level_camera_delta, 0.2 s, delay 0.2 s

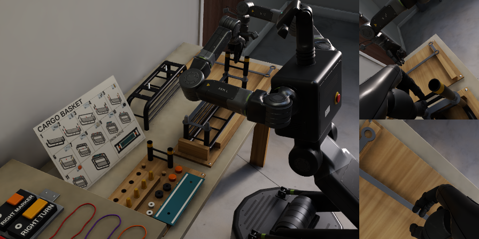R 278 1079 2025, -36 63 -69, 29 78 56, 19, tips 15 30 124, 24 64 126, 6 64 125, -10 41 66, -21 39 59. L 254 950 1701, -2 100 -2, -43 -2 -90, 0, tips 15 -37 125, 16 -55 126, 6 -45 63, -10 -43 56, -21 -40 52. Base. Camera 1180, 0 60 80, 100 0 0

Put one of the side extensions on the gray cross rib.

R500500500500500500499t500500500r500500500l499500499 L500520499500499500500t501488496i502512495m500500500r500500500l501500500 B500500500
